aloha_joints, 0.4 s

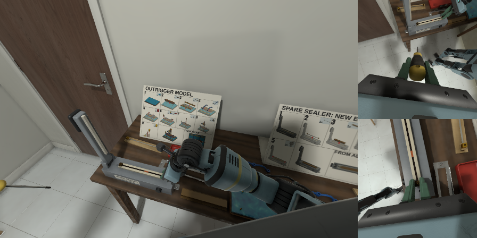R joints 44 22 -56 108 -137 79 -2, 408 -10 85, 21 43 -88, 90 -43 0, 13. L joints 100 100 -74 127 -67 78 -27, 316 390 352, 27 -39 -88, -82 -57 0, 33. Torso joints 508. Base. Head -10 41. Camera 108 -15 642, 74 -14 -66, -18 -98 0
[1.749, 1.746, -1.284, 2.217, -1.171, 1.363, -0.470, 0.30, 0.771, 0.385, -0.970, 1.886, -2.389, 1.377, -0.043, 0.12, 0.508, 0.000, 0.000, 0.000, -0.182, 0.715]

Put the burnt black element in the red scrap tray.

[1.750, 1.746, -1.284, 2.216, -1.170, 1.363, -0.470, 0.00, 0.791, 0.385, -0.961, 1.910, -2.372, 1.410, -0.027, 0.00, 0.508, 0.000, 0.000, 0.000, -0.183, 0.714]
